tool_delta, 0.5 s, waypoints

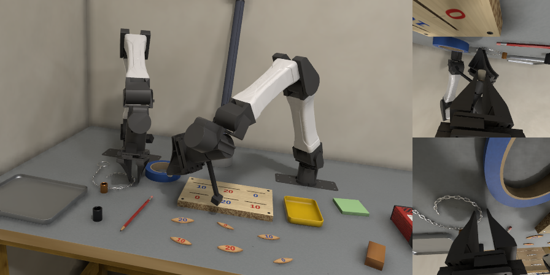R -170 450 913, -2 97 -26, 100 2 -2, 23. L -56 380 828, -74 41 54, -60 -3 -80, 15. Camera 464, 3 32 95, 100 -9 0

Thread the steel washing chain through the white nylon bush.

R500502501499500500491 L500500500500500500496
